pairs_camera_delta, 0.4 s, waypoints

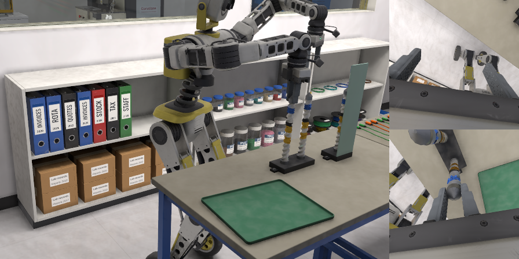R 350 -110 1626, -4 93 36, 39 35 -85, 24. L 504 -290 1955, -4 93 36, -56 27 -78, 110. Base. Camera 741, 4 -93 -36

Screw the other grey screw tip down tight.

R: position x=+1 y=+0 z=+0 rotation rx=-2.2 ry=+48.0 rz=+18.5 grip=-24 | L: position x=+0 y=+0 z=+0
